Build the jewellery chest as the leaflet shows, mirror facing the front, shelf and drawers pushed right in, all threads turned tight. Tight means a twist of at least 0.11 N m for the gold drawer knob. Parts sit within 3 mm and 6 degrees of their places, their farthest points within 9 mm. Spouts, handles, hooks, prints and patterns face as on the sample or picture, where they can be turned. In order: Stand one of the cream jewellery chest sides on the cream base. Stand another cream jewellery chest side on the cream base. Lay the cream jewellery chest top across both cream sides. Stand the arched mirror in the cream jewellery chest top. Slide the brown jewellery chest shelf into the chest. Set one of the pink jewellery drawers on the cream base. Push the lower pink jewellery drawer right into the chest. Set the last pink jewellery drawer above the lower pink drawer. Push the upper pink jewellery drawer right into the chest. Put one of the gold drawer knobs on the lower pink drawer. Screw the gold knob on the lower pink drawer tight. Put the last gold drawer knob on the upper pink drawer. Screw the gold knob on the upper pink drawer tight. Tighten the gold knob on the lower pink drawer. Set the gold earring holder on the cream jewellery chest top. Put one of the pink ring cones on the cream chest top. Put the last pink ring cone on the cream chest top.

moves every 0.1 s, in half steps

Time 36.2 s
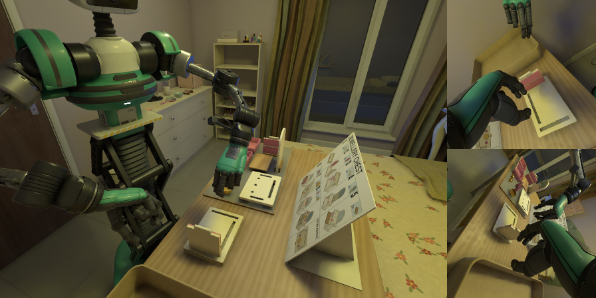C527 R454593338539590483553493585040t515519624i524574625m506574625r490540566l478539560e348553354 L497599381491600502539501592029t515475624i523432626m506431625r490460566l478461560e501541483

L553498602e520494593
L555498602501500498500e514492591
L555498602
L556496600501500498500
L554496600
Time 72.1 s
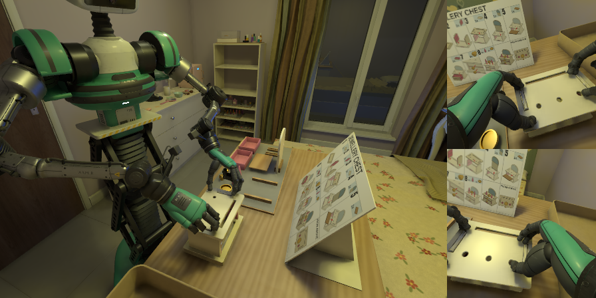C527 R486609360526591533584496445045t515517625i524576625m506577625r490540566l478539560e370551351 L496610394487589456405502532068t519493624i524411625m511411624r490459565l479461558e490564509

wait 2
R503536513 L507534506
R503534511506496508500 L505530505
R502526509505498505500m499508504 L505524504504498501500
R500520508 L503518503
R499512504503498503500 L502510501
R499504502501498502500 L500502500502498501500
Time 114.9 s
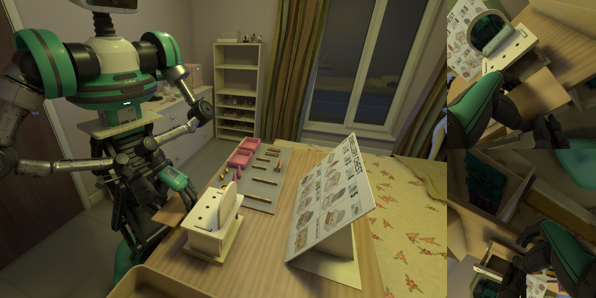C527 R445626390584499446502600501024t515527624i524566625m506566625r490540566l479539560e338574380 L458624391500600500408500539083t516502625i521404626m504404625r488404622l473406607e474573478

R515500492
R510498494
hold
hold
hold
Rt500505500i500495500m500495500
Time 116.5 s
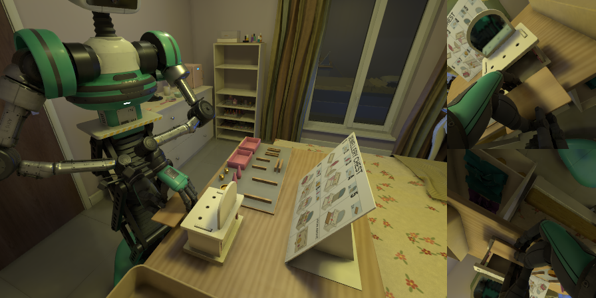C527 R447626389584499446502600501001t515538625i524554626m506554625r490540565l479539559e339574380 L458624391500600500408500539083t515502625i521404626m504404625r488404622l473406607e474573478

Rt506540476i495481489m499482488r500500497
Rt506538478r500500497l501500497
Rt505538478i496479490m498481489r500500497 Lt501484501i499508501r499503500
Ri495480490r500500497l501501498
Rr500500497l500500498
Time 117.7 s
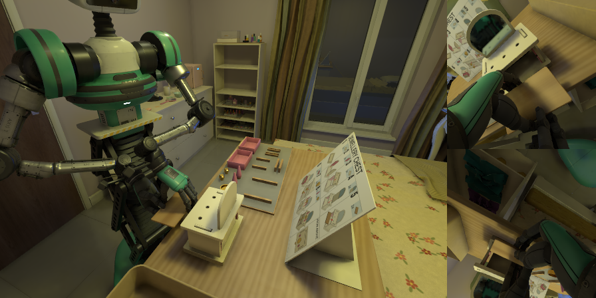C527 R447626389584499446502600501000t516539624i525553625m507554625r490541558l479538554e339574380 L458624391500600500408500539083t516503625i521404626m504404625r488404622l473406607e474573478

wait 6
Lt499492501i500504501m500502500r500501500
Lt500501500i500501500m500501500r500501500
Li500499500m500499500r500499500l500499500
Lt500501500i500498500m500498500r500498500l500498499
R500500500 Lt500501500i500497500m500497500r500497500l500498499
Lt500502500i500497500m500497500r500497500l500498499
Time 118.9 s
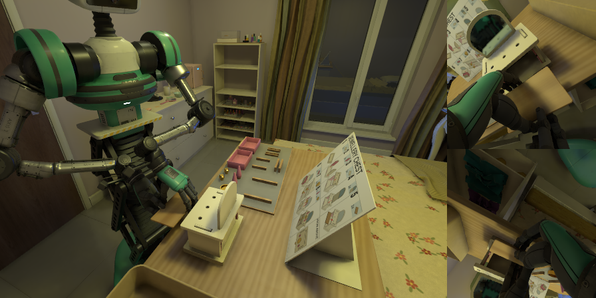C527 R447626389584499446502600501000t516539624i525553625m507554625r490541558l479538554e339574380 L458624391500600500408500539089t516505624i521401626m504401625r488401622l473404606e474573478

Lt500505499i500495499m500494500r500494500l500496498
Ll500494497
Lr500496500
hold
Li500499500
hold
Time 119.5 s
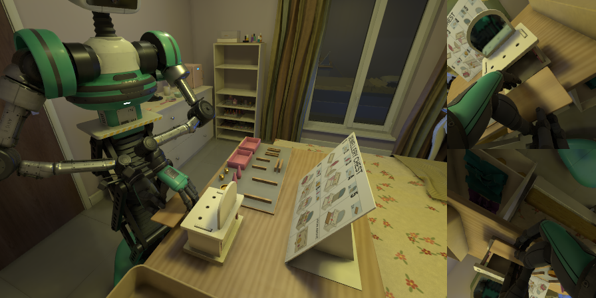C527 R447626389584499446502600501000t516539624i525553625m507554625r490541558l479538554e339574380 L458624391500600500408500539096t515510623i521396625m504396625r488395622l473398603e474573478

hold
hold
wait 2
L500496500
L500494500501502498500
L500486500501508496500
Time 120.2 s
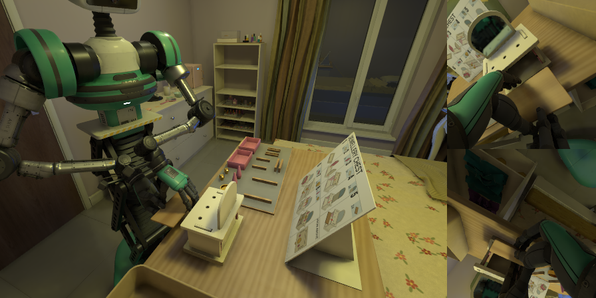C527 R447626389584499446502600501000t516539624i525553625m507554625r490541558l479538554e339574380 L458623391501600500408500540096t516510623i521396625m504396625r488395622l473398603e474573477

L500476500504518495500
L501462498504526493500
L502452499506534491500
L507446498506538491500e539468502
L511446497506540491500e543464503
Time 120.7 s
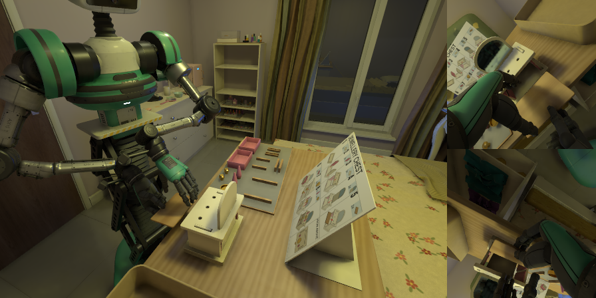C527 R447626389584499446502600501000t516539624i525553625m507554625r490541558l479538554e339574380 L458614391507600503420504560096t516510623i521396625m504396625r488395622l473398603e481568478

L516450494506538491500
L523460492507538489500
L535470487507538489500
R502500499 L542482483505540491500
R509500496500498500500 L549490480505540491500
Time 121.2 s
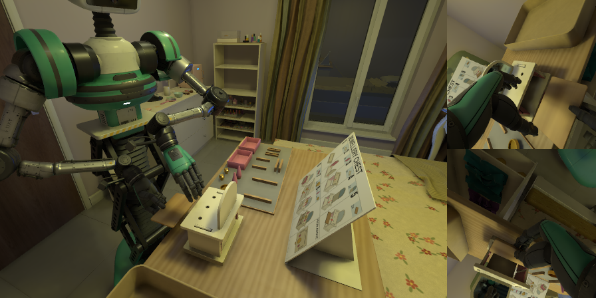C527 R447626389584499446502600501000t516539624i525553625m507554625r490541558l479538554e339575380 L467605388519598504449506586096t516510623i521396625m504396625r488395622l473398603e490559480

R516500494 L551494481507538489500
R521500491499496502500 L551496479507538489500e530462512
R524502488499496502500 L549498478505540491500
R524502488499496502500 L551502481505540491500
R524502490499496502500 L549506480505538491500
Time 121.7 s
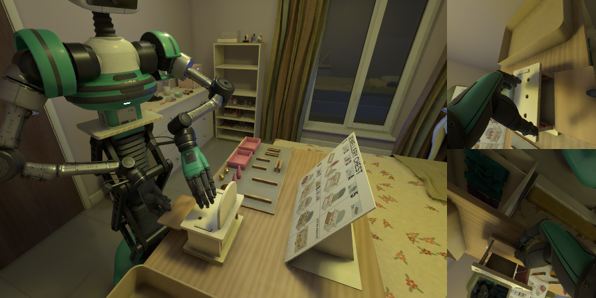C527 R452626386586500449501600501000t516539624i525553625m507554625r490541558l479538554e342575379 L479604383528596502479504598096t516510623i521396625m504396625r488395622l473398603e497551484

R521500491 L547510482505536491500
R514500494 L540514484505532491500
R507500496500498500500 L530520490504522495500
L518522495501512496500
L508524500501506498500
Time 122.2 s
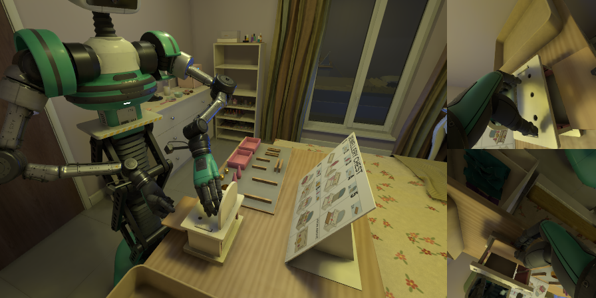C527 R455627385587500451500600500000t516539624i525553625m507554625r490541558l479538554e345576378 L488609379534594497504501600096t516510623i521396625m504396625r488395622l474398603e499548485

L503526503l498500501
L503522503
L504516501l497501501
L503516503i501500500l497500500
L505516504l497499500
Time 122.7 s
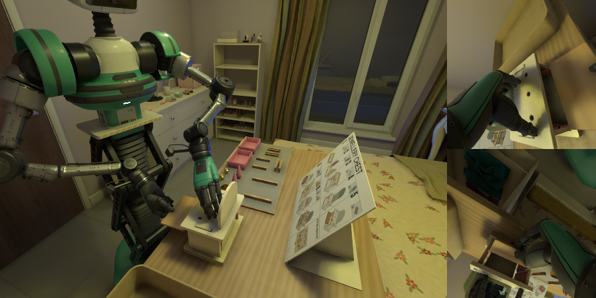C527 R455627385587500451500600500000t516539624i525553625m507554625r490541558l479538554e345576378 L488611379534594497505502600096t514511623i520396625m504396625r488395622l473398603e498549485

Li502500500l497500500
hold
Ll496499500
L505516504i503499500l496500500
Lt502499500
R505500497 Ll496499500
Lt503498500i504500500l496500500
R505500497 Lt503497501i504500500
Lt503496501l496501500
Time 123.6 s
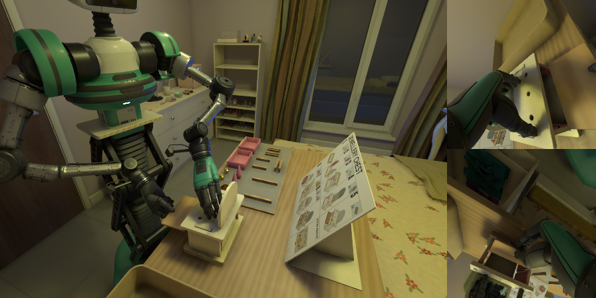C527 R455627385587500451500600500000t516539624i525553625m507554625r490541558l479538554e345576378 L488611380534594497505502600096t514511623i520395624m504396625r488395622l473398603e498549485

hold
Lt503496501i504501501l496501501
hold
Lt504496501i504502501l496504502
Ll496504502
Ll496505502
Li504503501l496504502
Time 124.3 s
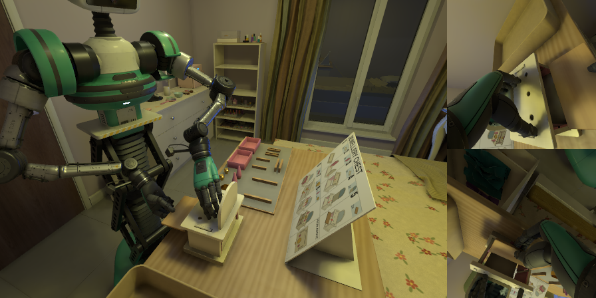C527 R456627385587500451500600500000t516539624i525553625m507554625r490541558l479538554e345576378 L488611380535594497505502600096t515511623i521395624m504396625r488395622l473401604e498549485

Ll497504502
Lt504496501l497504502
Li503504501l497504502
hold
Li502505502
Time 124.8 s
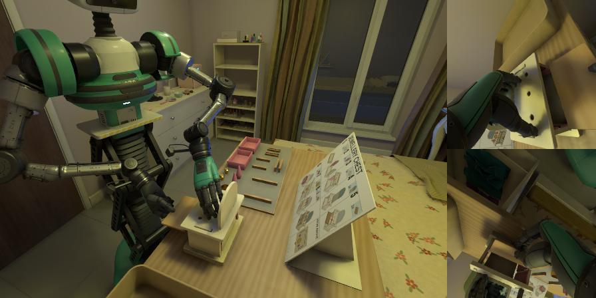C527 R456627385587500451500600500000t516539624i525553625m507554625r490541558l479538554e345576378 L488611379534594496505502600096t515511623i522394624m504396625r488395622l472406607e498549485

Ll496501500
hold
Li502505502
Ll497500500
Li502505502
Ll498500500
Li501506502
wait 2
Ll499500500
hold
Li501506502l499501501
Ll500501501
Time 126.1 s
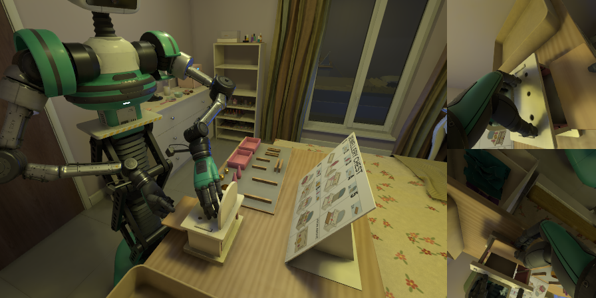C527 R456627385587500451500600500000t516539624i525553625m507554625r490541558l479538554e345576378 L488611379534594497505502600096t515511623i522395625m504396625r488395622l472408607e498549485

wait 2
Ll501500499
Ll501499499
Li500507502l501493497
Ll500491497
Ll499493498
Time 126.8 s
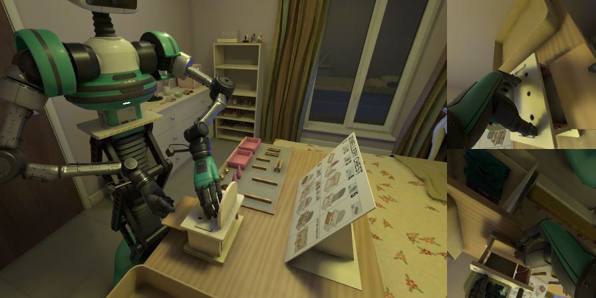C527 R456627385587500451500600500000t516539624i525553625m507554625r490541558l479538554e345576378 L488611379534594497505502600096t515510623i521395624m504396625r488395622l474400605e498549485

hold
Ll499498499
Ll498496498
Ll498495498
Li500508502l497495497
Lt505497500
Ll497496498
Li501509503
Ll497496498
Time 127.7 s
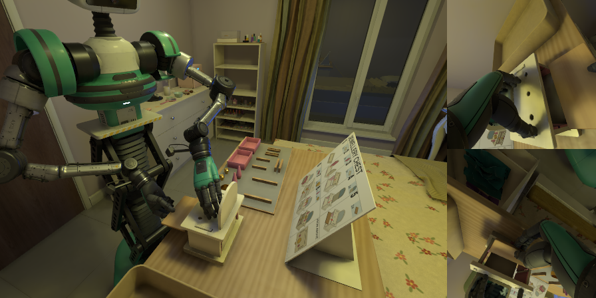C527 R456627385587500451500600500000t516539624i525553625m507554625r490541558l479538554e345576378 L488611380534594497505502600096t514510622i521395624m504396625r488395622l473397603e498549485

Ll496496498
Ll496497498
Lt505496501i501509502
hold
Li502509502
Lt504496501l495497498
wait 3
Li502510503
Li502511503
Li502513503l494496498
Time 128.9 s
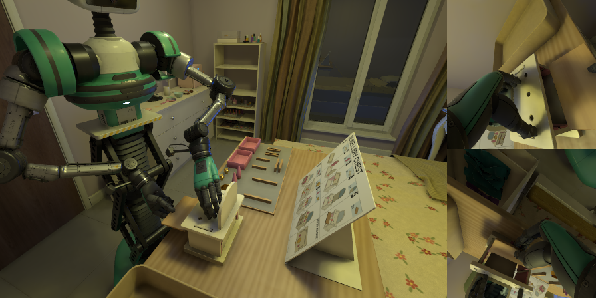C527 R456627385587500451500600500000t516539624i525553625m507554625r490541558l479538554e345576378 L488611379534594496505502600096t515511622i520397625m504396625r488395622l473397603e498549485

hold
Li503513503
Li503513503
hold
hold
Li503513503l494497498
hold
hold
Ll493497498
hold
hold
Ll493496497
Li504513503
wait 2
R505500497
R507500496502500501500
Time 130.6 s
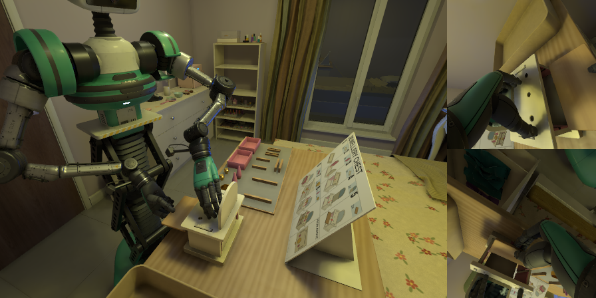C527 R456626385587500451500600500000t516539624i525553625m507554625r490541558l479538554e345576378 L488611379534594496505503600096t515510622i521398625m504396625r488395622l473397603e498549485

R510500494504498499500
R512500493 Ll493496497
R512500493502498499500 Ll493495497
R510500494
R505502497502498501500 Ll492495496
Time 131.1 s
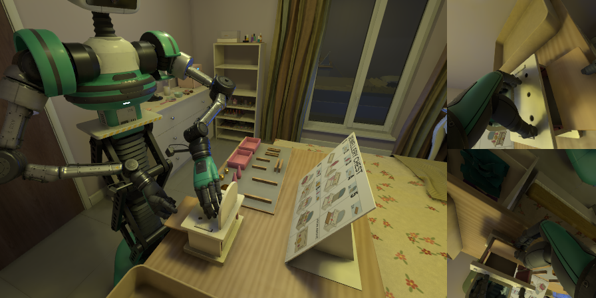C527 R458626384588500452501600503000t516539624i525553625m507554625r490541558l479538554e346575377 L488611379534594496505503600096t515510622i521398625m504396625r488395622l473397603e498549485

Ll492496497
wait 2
Ll493496497
Ll493496497
Ll493496497
Ll494496496
Ll494496496
Ll494496496
Ll494496496
Ll494496496
Ll495496496
Ll495496496
Ll495495496
Ll495495496
Ll495495496
Ll495495496
Ll495495495
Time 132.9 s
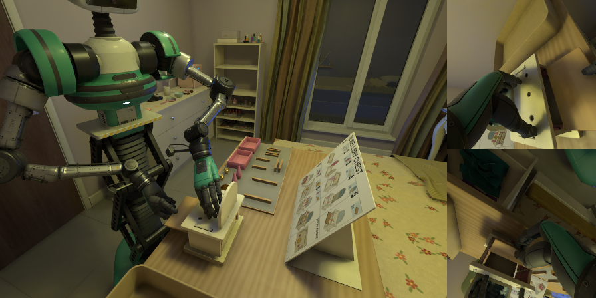C527 R458627384588501452501600503000t516539624i525553625m507554625r490541558l479538554e346575377 L488611379534594495505503600096t515510622i521398626m504396625r488395622l473396603e498549485

Ll495494495
Ll495496496
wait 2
Li502512502l495497499
Ll495498500
hold
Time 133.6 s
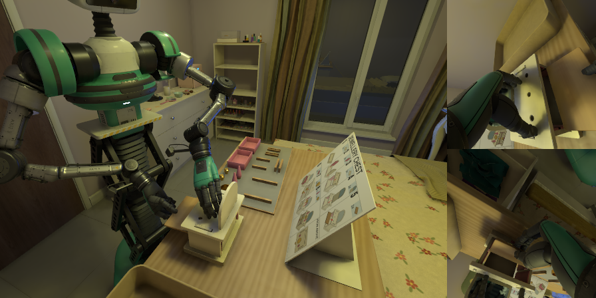C527 R458626384588501452501600503000t516539624i525553625m507554625r490541558l479538554e346575377 L488611379534594495505503600096t515510622i521399625m504396625r488395622l473394600e498549485

Ll495499500
hold
Ll495499500
Ll495500500
hold
Ll495500500
Li502511502l495501501
Ll495502501
Ll495503502
Ll495504503
Li502511502l496506503
Ll496507503
Ll496506503
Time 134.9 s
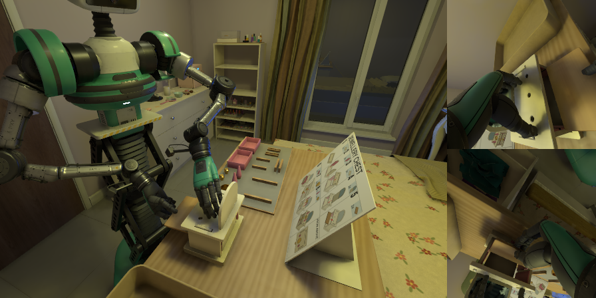C527 R458627384588501452501600503000t516539624i525553625m507554625r490541558l479538554e346575377 L488611379535594495505503600096t515510622i521400626m504396625r488395622l471401604e498549485

Ll497501501
Ll496504502
Li501511502l497504502
Ll497505502
Ll497505502
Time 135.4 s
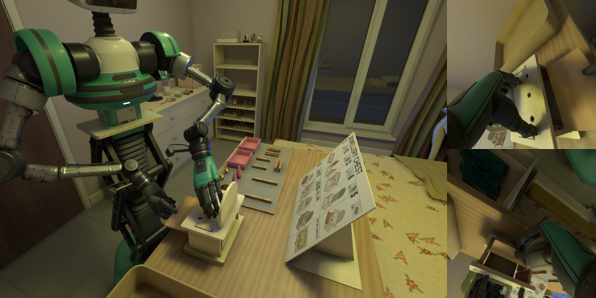C527 R458627384588501452501600503000t516539624i525553625m507554625r490541558l479538554e346575377 L488611379534594495505503600096t515510623i521400626m504396625r488395622l471406606e498549485

Ll498505502
Ll500504501
Ll499502501
Ll502499500
Ll501491497
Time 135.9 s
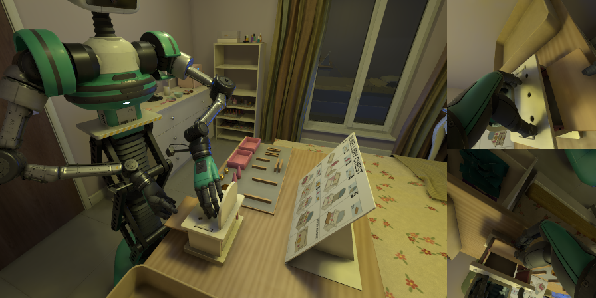C527 R458627384588501452501600503000t516539624i525553625m507554625r490541558l479538554e346575377 L488611379534594495505503600096t515509623i521400626m504396625r488395622l471410608e498549485

Ll503491497
Ll501492497
Ll501496498
Ll499496498
hold
hold
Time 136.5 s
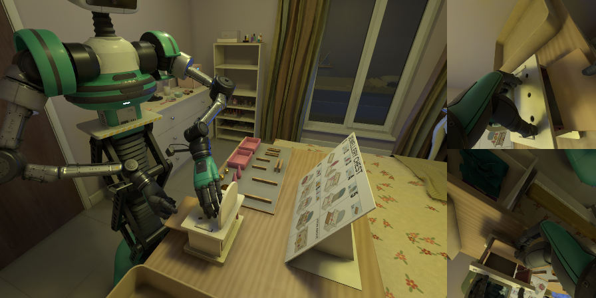C527 R458627384588501452501600503000t516539624i525553625m507554625r490541558l479538554e346575377 L488611379534594495505503600096t515509623i521400626m504396625r488395622l473398604e498549485

Li500511502l499498499
Ll499498499
hold
hold
Ll498499499
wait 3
Ll498497498
Ll498496498
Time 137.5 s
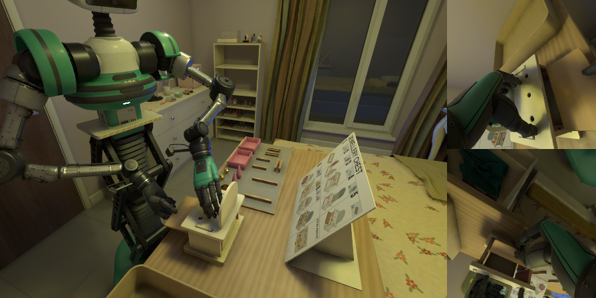C527 R458627384588501452501600503000t516539624i525553625m507554625r490541558l479538554e346575377 L488611379534594495505503600096t515509623i521400626m504396625r488395622l472399604e498549485

hold
Ll498496497
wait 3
Ll498497498
hold
R505500497
R505498497
R507498496502500501500
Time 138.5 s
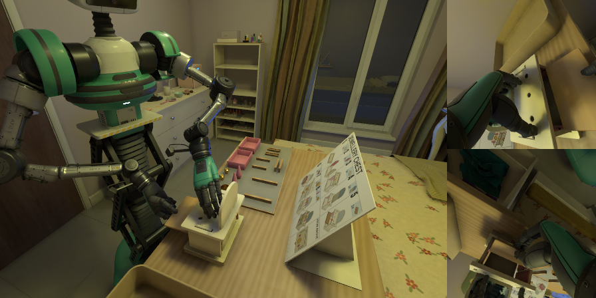C527 R458626384588501452501600503000t516539624i525553625m507554625r490541558l479538554e346575377 L488611379534594495505503600096t515509623i521400626m504396625r488395622l472397603e498549485

hold
R507500496 Li501511502
R507502498
R507502498 Ll497497498
R505502495
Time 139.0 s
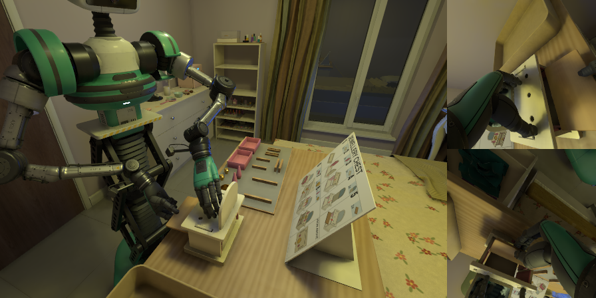C527 R459626383588501452501600504000t516539624i525553625m507554625r490541558l479538554e347575377 L488611379534594495505503600096t515509623i521400626m504396625r488395622l472397603e498549485

R505500495 Li502511502
hold
Ll497496497
Ll497496497
Ll497496497
hold
hold
hold
hold
Ll496496497
Ll496495497
Ll496495496
Ll496495496
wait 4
Ll496495496
Ll496495496
hold
hold
Ll495495496
Ll495495496
Ll495495496
Ll495495496
Ll495495496
Ll495495496
Ll495495496
Ll495495496
Ll495495496
Ll495495496
Li503511503l495495496
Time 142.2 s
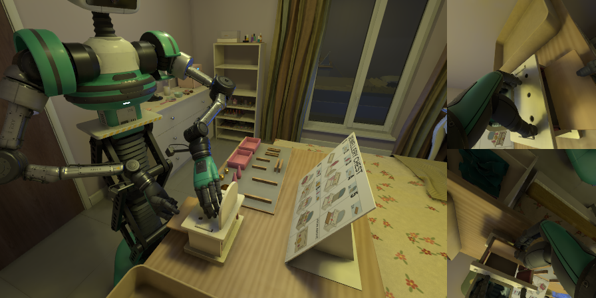C527 R460626383588501452501600504000t516539624i525553625m507554625r490541558l479538554e347575377 L488611379534594495505503600096t515509623i521400625m504396625r488395622l472396602e498549485

hold
Ll494495496
Li503510502l494495496
Li503509502l494495496
Li503508501l494495496
Ll494495496
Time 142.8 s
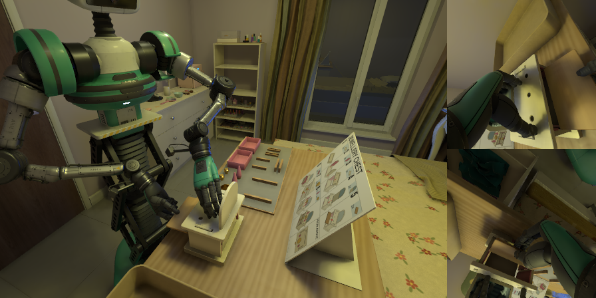C527 R460626383588501452501600504000t516539624i525553625m507554625r490541558l479538554e347575377 L488611379534594495505503600095t515509623i521400626m504396625r488395622l472395602e498549485

Li503507501l494496496
Li503508502l494496496
Li503509502l494496496
Li503510502l494496496
Ll494496496
Li503510502l494496496
Ll494496496
Ll494496496
Ll494496496
Ll494496496
Ll494496496
Ll494496496
Ll494496496
Ll494496496
Ll494496496
Ll494496496
Ll494496496
Ll494496496
Ll495496497
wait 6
Ll495496496
Ll496496496
Ll496496496
Ll496496496
Ll496497497
Ll496497497
Ll496496497
Li503510502l496496496
R503500497 Ll496496496
R504500495 Ll496496496
Ll496496496
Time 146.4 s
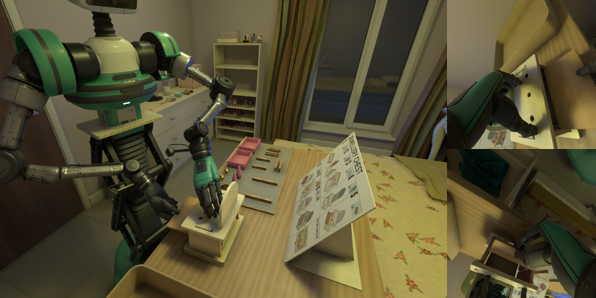C527 R460626382588501452501600504000t516539624i525553625m507554625r490541558l479538554e347575376 L488611379534594495505503600096t515509623i521400626m504396625r488395622l473395602e498549485

R503502497500502500500 Ll496496496
Ll496496496
R504500499500502500500 Ll496496496
R506500500500502500500 Ll496496496
R508500500500504500500 Ll496496496
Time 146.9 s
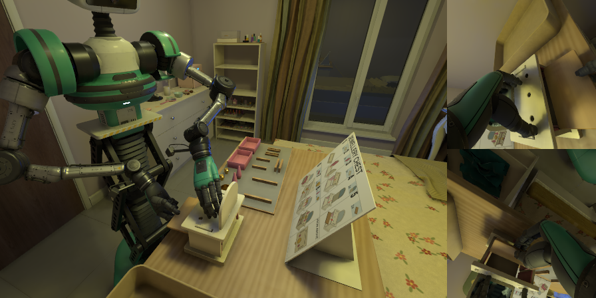C527 R460626382587501451501600504000t516539624i525553625m507554625r490541558l479538554e348576377 L488611379534594495505503600096t515509623i521400626m504396625r488395622l473395602e498549485

Ll496496496
Ll496496496
Ll496496496
Ll496496496
Li502510502l495496496
Ll495496496
Ll495496496
Ll496496496
Ll496496496
Ll496496496
Ll496496496
Ll496496496
Ll496496496
Ll496496496
Ll496496496
Ll496496496
Ll496496496
Ll496496496
Ll496496496
Ll496496496
Ll496496496
Li502510502l496496496
Ll496496496
Ll496496496
Ll496496496
Ll496496496
Ll496496496
Ll496496496
Ll496496496
Ll496496496
Ll495496496
Ll495496496
Ll496496496
Ll496496496
Ll496496496
Ll496496496
Li501510502l496496496
Ll496496496
Ll496496496
Ll496496496
Li502510502l496496496
Ll496496496
Ll496496496
Ll496496496
Ll496496496
Ll496496496
Ll496496496
Ll496496496
Ll496496496
Ll496496496
Ll496496496
Ll496496496
Ll496496496
Ll496496496
Ll496496497
hold
Ll496497497
Ll496497497
Ll497497497
Ll497496496
Ll497496496
Ll497496496
Ll497496497
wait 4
Ll496497497
Ll496497497
Ll496497497
R504502499 Li503510502l497496497
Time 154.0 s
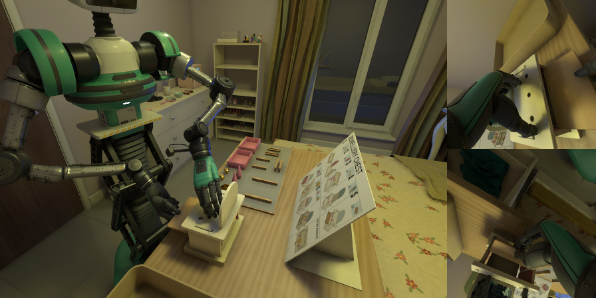C527 R461626382587501450501600504000t516539624i525553625m507554625r490541558l479538554e348576378 L488611379534594495505503600096t515509623i521400626m504396625r488395622l472395602e498549485

R507502498
R513500497500502500500 Ll497496496
R518500497501504498500 Ll496496497
R520502495 Li502510502l496496497
R525502492 Ll496496497
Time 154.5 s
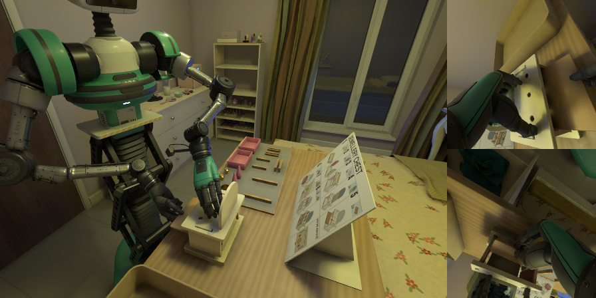C527 R463626382586500448502600504000t516539624i525553625m507554625r490541558l479538554e351578379 L488611379534594495505503600096t515509623i521400626m504396625r488395622l473395602e498549485

R528502489500502500500 Ll496496497
R530500488 Ll496496497
R533500486501500502500
R533500486 Ll496496497
R535500487503500505500 Ll496496497
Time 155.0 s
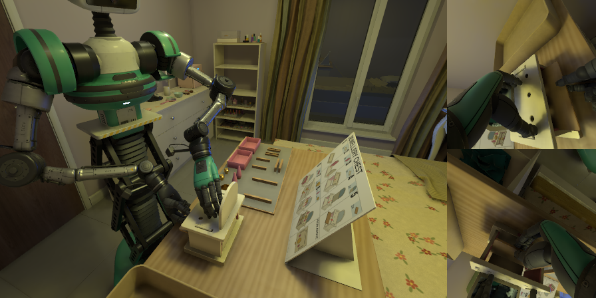C527 R471626379585501448501600504000t516539624i525553625m507554625r490541558l479538554e357579379 L488611379534594495505503600096t515509623i521400626m504396625r488395622l472395602e498549485

R533500486504500509500
R533498486504500509500 Ll496496496
R530500488504500509500 Ll496496496
R525502490504500507500 Ll496496497
R519500491 Ll496496497
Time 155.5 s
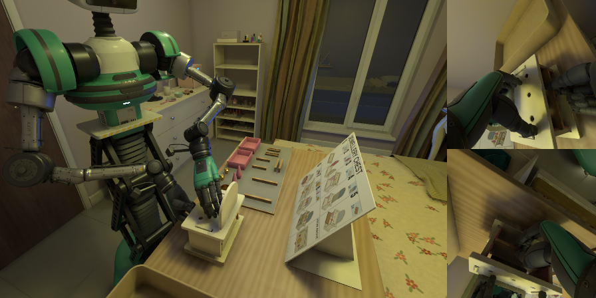C527 R478626376585509448494600507000t516539624i525553625m507554625r490541558l479538554e364579378 L488611379534594495505503600096t515509623i521400626m504396625r488395622l472395602e498549485

R514500494 Ll496496497
R514500494 Ll496496497
R512502495 Ll496496497
R509502496 Ll496496497
R507502498 Ll496496497
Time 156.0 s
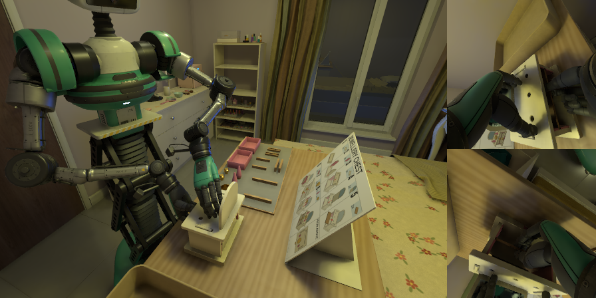C527 R481626375585509448494600507000t516539624i525553625m507554625r490541558l479538554e366579378 L488611379534594495505503600096t515509623i521400626m504396625r488395622l472395602e498549485

Ll496496497
Ll496496497
Ll496496497
Ll496496497
Ll496496497
Ll496496497
Ll496496497
Ll496496497
Ll496496497
Ll496496497
Ll496496497
hold
Li502510502l495496497
Ll495496497
Ll496496497
Li502510502
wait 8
Ll496497497
Ll496497497
Ll496497497
Ll496496497
Ll496496496
Ll496496496
Ll496496497
Ll497497497
Ll497497497
Ll497497497
Ll497496497
Ll497496496
Ll497496496
Ll497496497
Ll497497497
Ll497497497
Ll497497497
Ll497497497
Ll497497497
Ll496497497
Ll496497497
Ll497497497
Ll497497497
Ll497497497
Ll497497497
Ll497497497
Ll497497497
Ll497496497
hold
hold
Ll497497497
Ll497497497
Ll497497497
Li503510502l497497497
Ll497496497
hold
hold
hold
hold
Ll496497497
Ll496497497
Ll496497497
Ll496497497
Ll496497497
Ll496496497
hold
Ll497496497
hold
hold
hold
Rt503530485i495485493m498485492 L503516503i502510502l496497497
Rt501511496i498495498m499495498 L501512502504498501500l496497497
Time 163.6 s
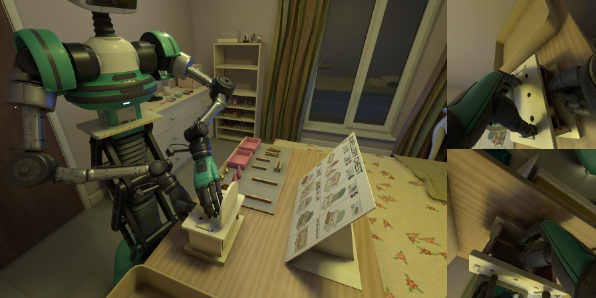C527 R481626375585509448494600507000t515539624i524554625m503554625r490541558l479538554e367579378 L488611379534594495505503600095t515509623i521401626m504396625r488395622l472395602e498549485

Rt500499500i501500500m502500500 L501508502502500501500l496497497
R502500501t501499500i501501500m504501500 L499504502l496496496
Rt500499500i500502500m501502500 L499502502502500501500l497496496
R498500499t500499499i500502499m500502499 L499498502l497496496
R495500503t500495499i500506499m500506499r500500501l500500501 L499488502l497497497
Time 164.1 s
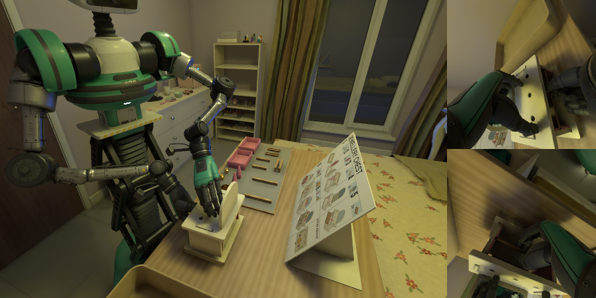C527 R481626375585509448494600507006t516536624i525557625m507557625r490541558l479538554e366579378 L488610379534594495505503600091t518507623i522407627m504396625r488395622l472394601e498549486

R488500505t499495500i499505500m500505500r500500503l500500503 L499478502t498501501i501504501l497497497e507484498
R478498513t499497501 L500470500t497503501i499495499l498497497
R468496520l500500503 L500470500t497503500i498488498l498497497
R453496529m499500500r500500502l500501503 L500480500i498488497l498497497
R445494533l500500502 Li499492498l498498497
